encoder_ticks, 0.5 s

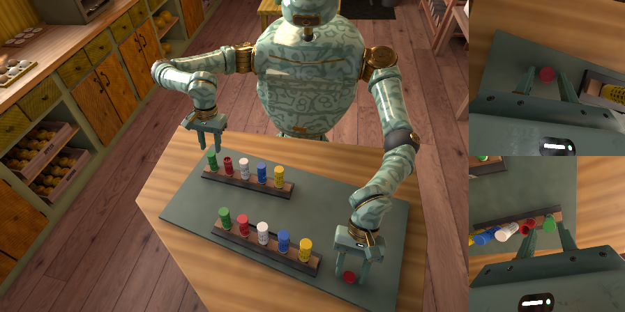R joints 115 52 -82 111 136 -122 -75, 516 -244 150, 17 -1 -99, -7 -100 0, 42. L joints 85 19 -50 55 71 -91 -132, 770 215 30, 50 -4 -87, -7 -100 0, 46. Torso joints 210. Base. Camera 1092 89 808, -62 -27 -74, -29 95 -11
3362,2642,1115,3305,3594,658,1192,42,3016,2261,1478,2671,2861,1010,546,46,210,0,0,2048

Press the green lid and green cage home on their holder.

3334,2654,1118,3318,3564,673,1180,42,3016,2260,1478,2670,2861,1010,546,46,210,0,0,2048
